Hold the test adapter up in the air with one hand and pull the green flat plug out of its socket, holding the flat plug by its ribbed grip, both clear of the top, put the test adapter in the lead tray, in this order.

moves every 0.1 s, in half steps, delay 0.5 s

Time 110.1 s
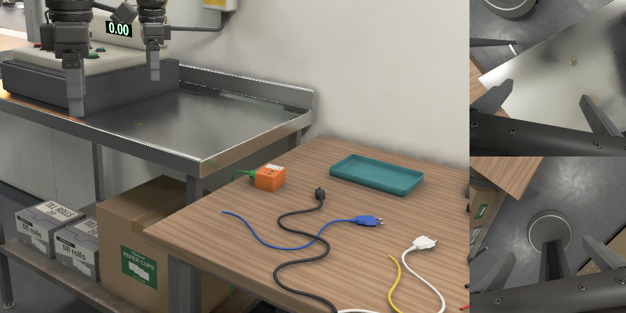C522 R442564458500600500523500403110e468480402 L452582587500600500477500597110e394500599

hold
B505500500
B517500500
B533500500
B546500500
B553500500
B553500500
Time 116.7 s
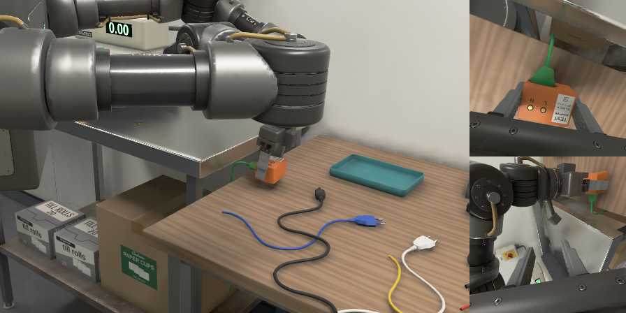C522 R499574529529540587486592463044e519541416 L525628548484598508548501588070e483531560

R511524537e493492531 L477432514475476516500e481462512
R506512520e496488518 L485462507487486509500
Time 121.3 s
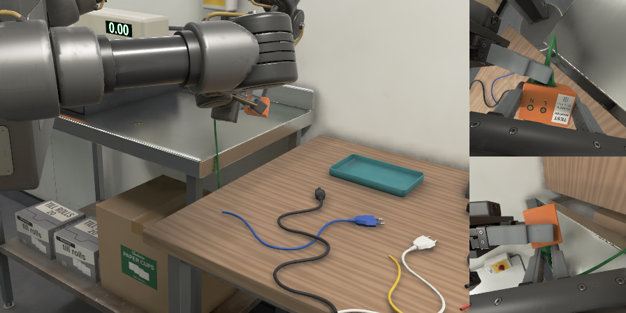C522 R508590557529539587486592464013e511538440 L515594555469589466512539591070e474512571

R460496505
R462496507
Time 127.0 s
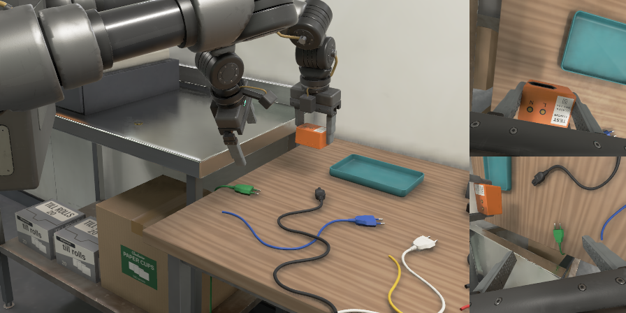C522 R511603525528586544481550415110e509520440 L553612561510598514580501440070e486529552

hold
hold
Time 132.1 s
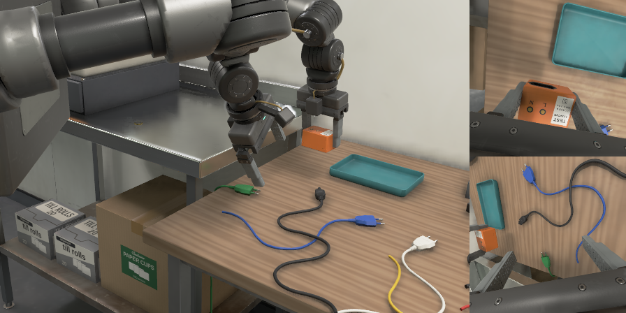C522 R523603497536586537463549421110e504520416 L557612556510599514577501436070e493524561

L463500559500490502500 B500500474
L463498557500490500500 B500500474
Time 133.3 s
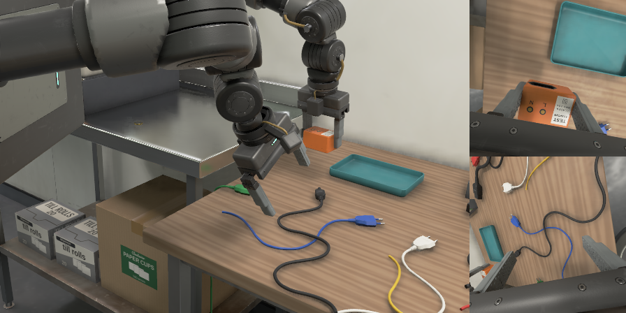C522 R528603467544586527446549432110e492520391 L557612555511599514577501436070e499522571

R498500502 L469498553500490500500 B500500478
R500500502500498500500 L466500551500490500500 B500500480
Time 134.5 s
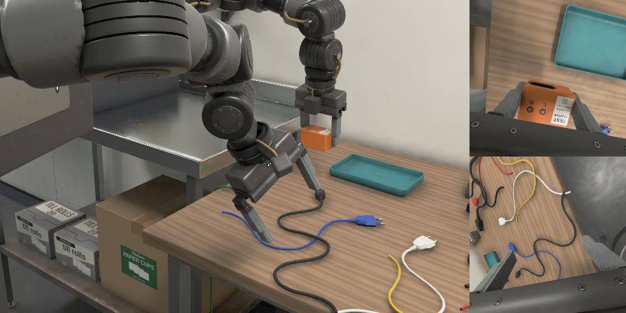C522 R528603444548586519435549442110e479520376 L556612558510599514578501437070e500526578

R501500506 L484500521500496500500 B500500493
R499500506 L488500519500496500500 B500500494
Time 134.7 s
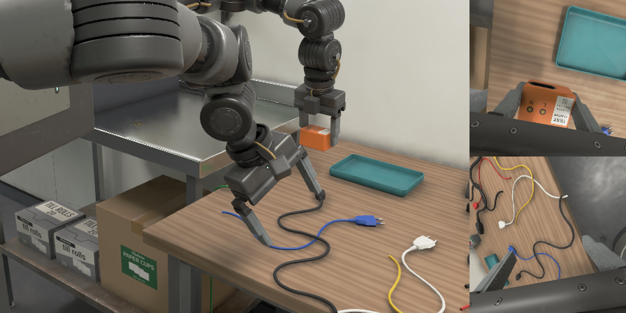C522 R527603442548586519434549444110e477520374 L555612558510598514578501438070e500527579

R499500506500498500500 L489500515 B500500496
R501500506 L491498513500498500500 B500500498
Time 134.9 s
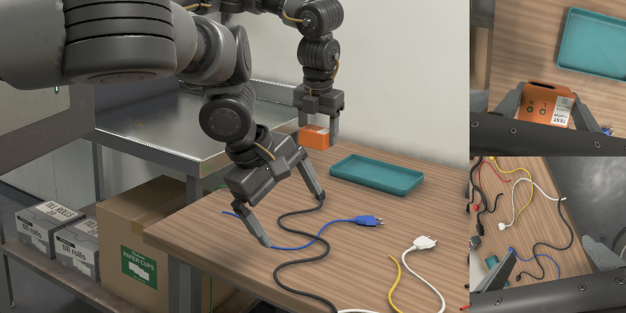C522 R527602440548586518433549444110e476520374 L555612559510598514578501438070e499527580

R501500506 L491498511500498500500
R501498506 L493498509
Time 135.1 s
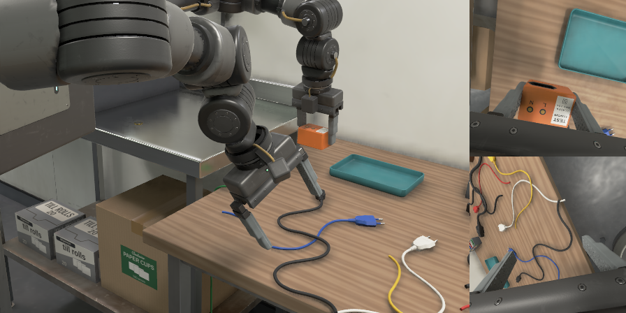C522 R527603439548586518433549445110e475520373 L554612560510599514579501438070e498528581

R500498504500498498500
R500498504 L498498504500498500500
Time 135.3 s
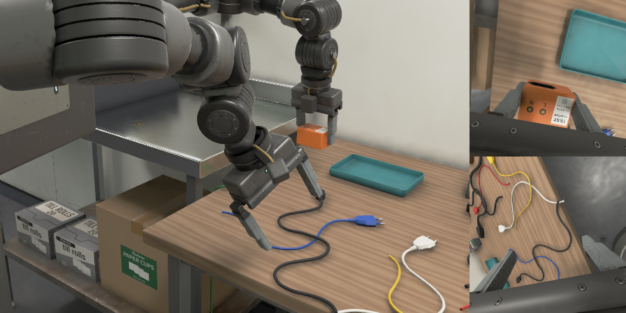C522 R527603438549586517432549445110e474520373 L554612560510599514579500439070e498529581

L498498502
R500500500
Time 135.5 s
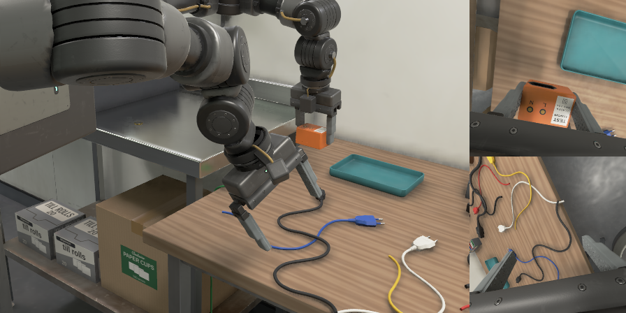C522 R527603439548586518433549445110e474520373 L553612561510599514579501439070e497529582

hold
hold
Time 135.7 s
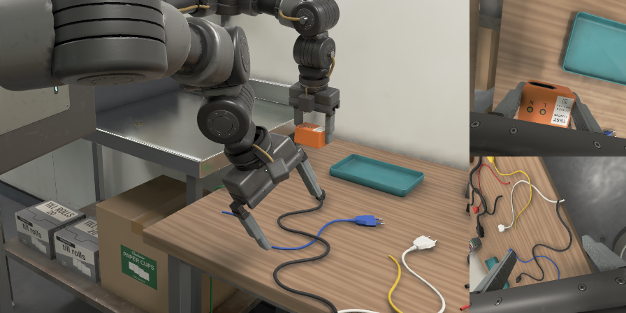C522 R527603439548586518433549445110e474520373 L553612562510599514580501439070e496530583

L524504500
L552512501
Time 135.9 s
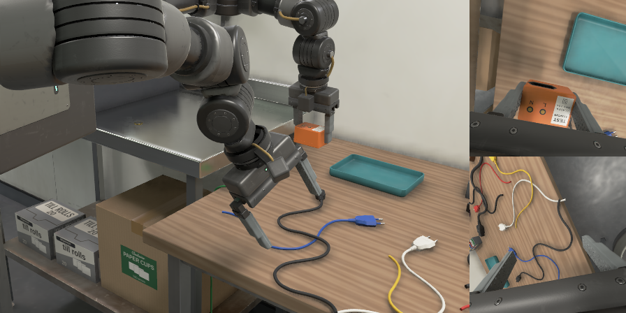C522 R527602440549585518434550444110e474520374 L552612563510599514580501440070e496530583

L578518501
L593520502
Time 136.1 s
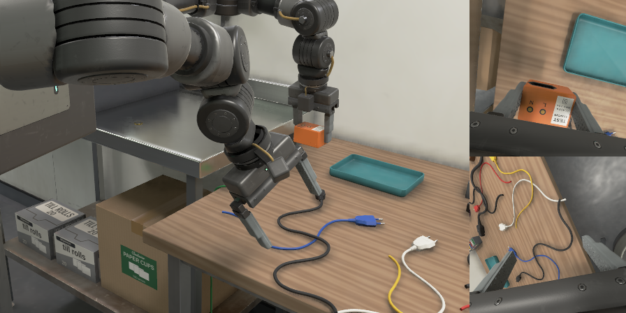C522 R527602440549585518434550444110e474520374 L552612563510599514580501440070e496530583

L600520501
L600520501502502498500
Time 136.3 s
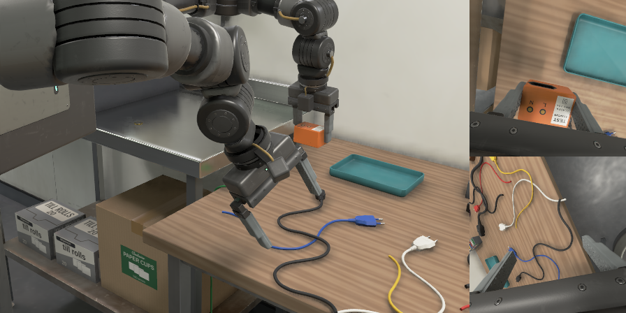C522 R527602440549585518434550444110e474520374 L552612563510599514580501440070e496530583

L595524502
L585530503e561550398
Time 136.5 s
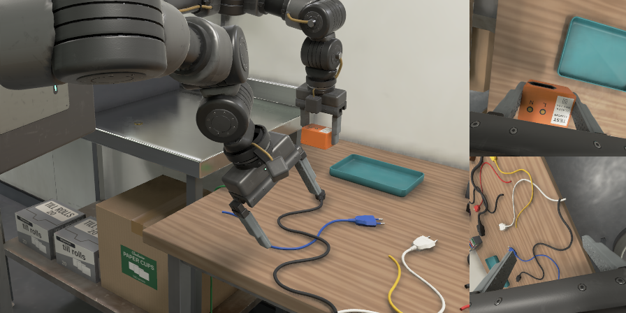C522 R527602440549585518434550444110e474520374 L559614563509599514580501440070e500529580

L560542503e549562417
L532554501
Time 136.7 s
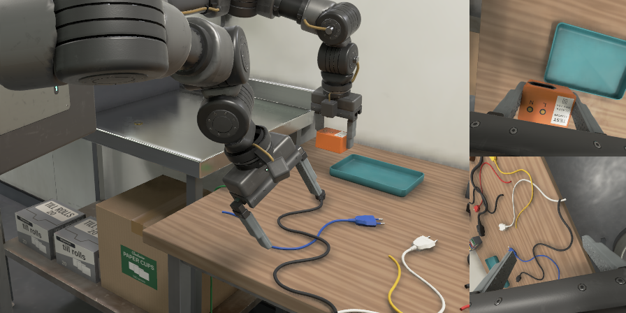C522 R527603440549585518434550444110e474520374 L569616564509599514580501440070e506528573

L512554501
L502546502
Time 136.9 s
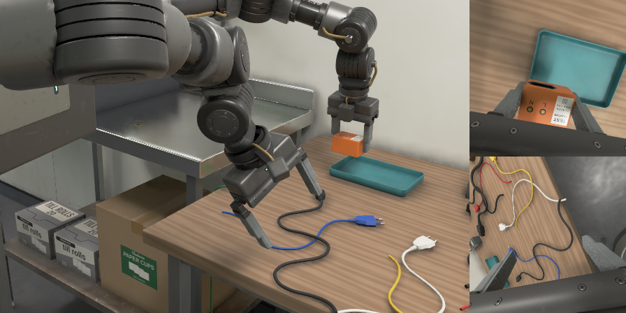C522 R527602440549585518434550444110e474520374 L579618564509599514580501440070e513529564

L498534500
L498524500
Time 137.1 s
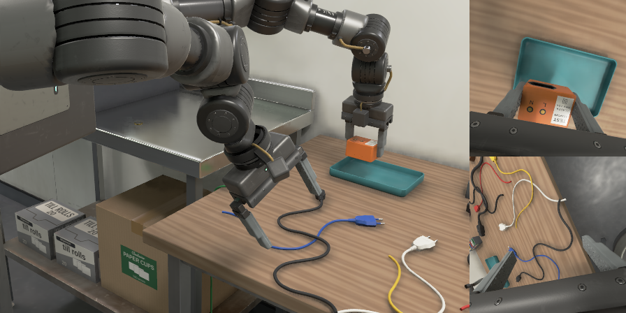C522 R527603440549585518434550444110e474520374 L587622564510599514580501439070e520534554

hold
hold
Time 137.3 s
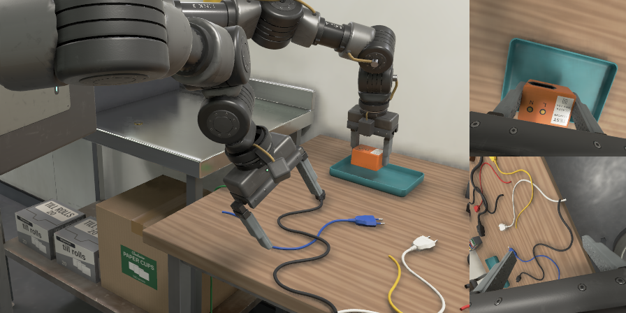C522 R527603440549585518434550444110e474520374 L589628564510598514580501439070e523540547

L498500500
hold
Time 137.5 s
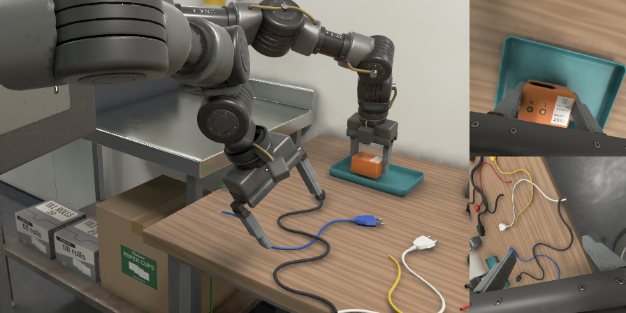C522 R527602440549585518434550444110e474520374 L589632564510598515580501439070e524544545

hold
L500500500500500500520
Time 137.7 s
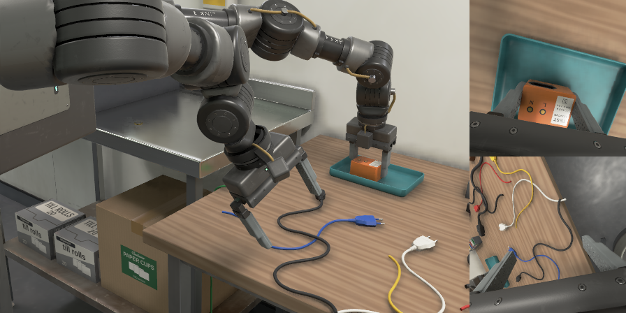C522 R527602440549585518434550444110e474520374 L589634564510598515580501440070e524546545

hold
hold
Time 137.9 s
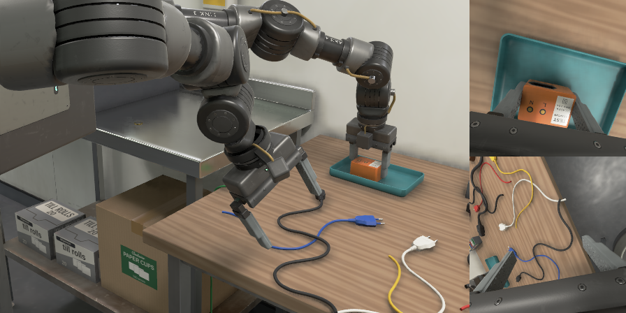C522 R527602440549585518434550444110e474520374 L589634564510598514580501439070e524546545

hold
L498490498
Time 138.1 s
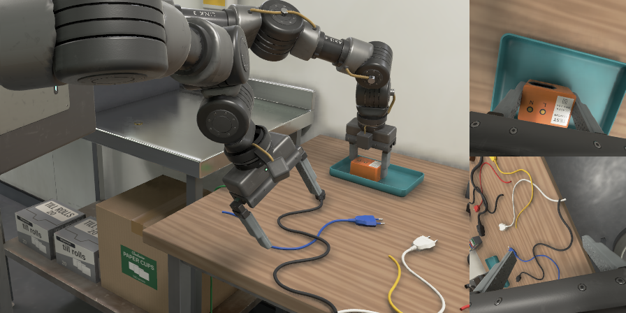C522 R527602440549585518434550444110e474520374 L589635564510598514580501440070e524546545

L495472494
L495452492
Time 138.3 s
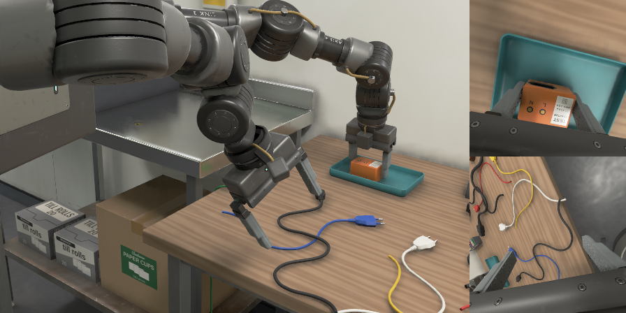C522 R527602440549585518434550444110e474520374 L589635564510598514580500439081e524546545

L491436491
L487424489502500496520
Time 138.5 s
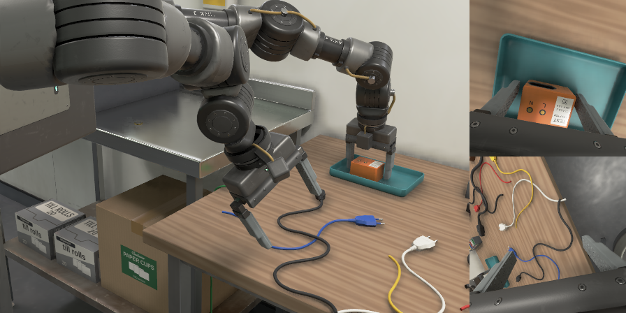C522 R527603440549585518434550444110e474520374 L589635564510598514580500439090e524546545

L479416492503500492500
L477420492503500490500
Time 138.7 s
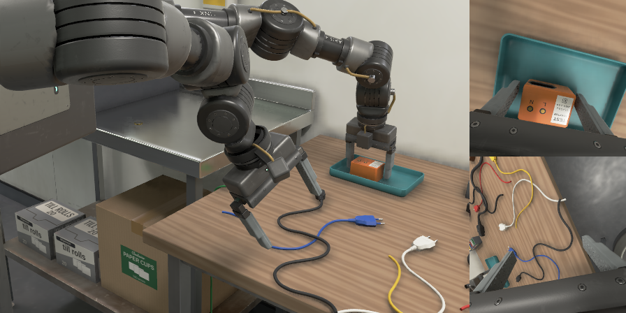C522 R527603440549585518434550444110e474520374 L589633564510598515580501439090e524546545

L481434494503500492500
L489456493503500494500
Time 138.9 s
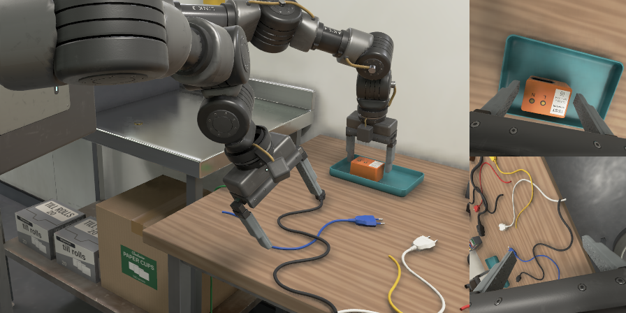C522 R527603440549585518434550444110e474520374 L589628563511598515580500439090e523542547

L496480496
hold
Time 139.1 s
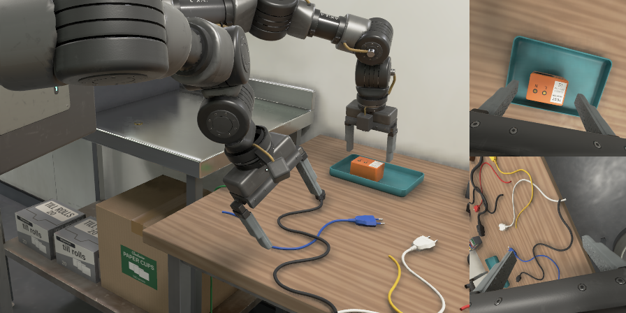C522 R527603440549585518434550444110e474520374 L587620562512598515580499439101e521537552

hold
hold
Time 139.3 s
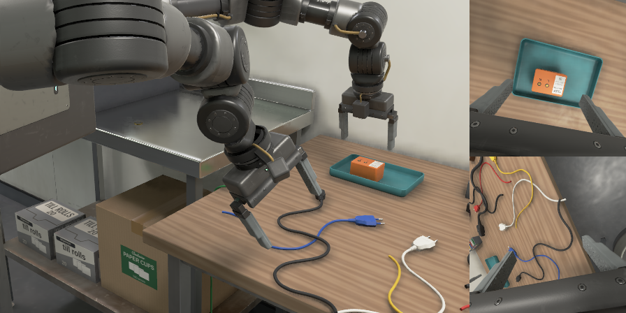C522 R527602440549585518434550444110e474520374 L585612561516597516579497439110e517531559

hold
hold
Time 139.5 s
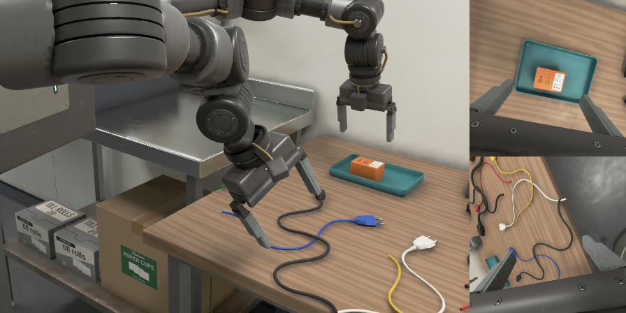C522 R527602440549585518434550444110e474520374 L584608561518597518579496439110e515529562

hold
hold
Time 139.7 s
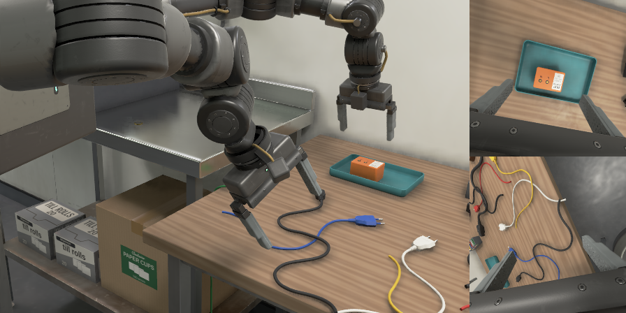C522 R527603440549585518434550444110e474520374 L584608561518597518579496439110e514528562

hold
hold
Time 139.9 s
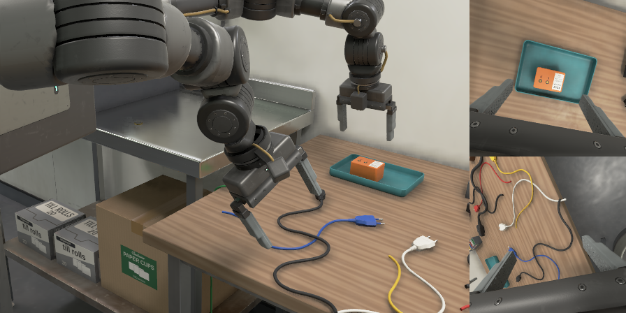C522 R527602440549585518434550444110e474520374 L584608561518597518579496439110e514528562

hold
hold
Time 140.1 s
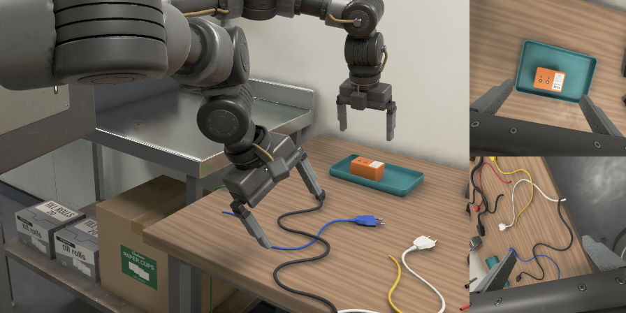C522 R527602440549585518434550444110e474520374 L584608561518597518579496439110e514528562

hold
hold
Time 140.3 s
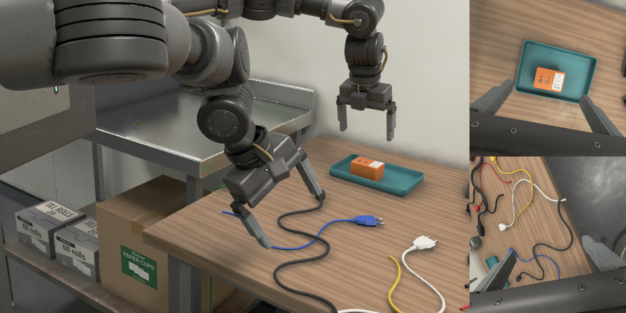C522 R527602440549585518434550444110e474520374 L584608561518597518579496439110e514528562

hold
hold
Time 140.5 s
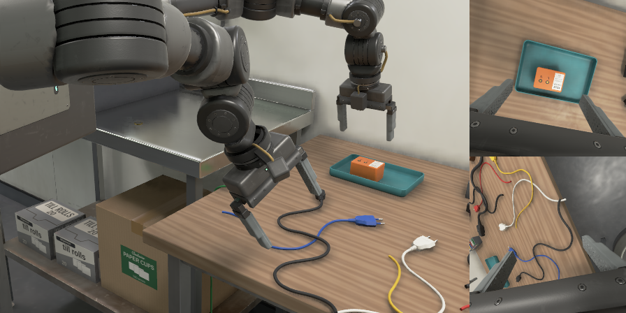C522 R527602440549585518434550444110e474520374 L584608561518597518579496439110e514528562

done
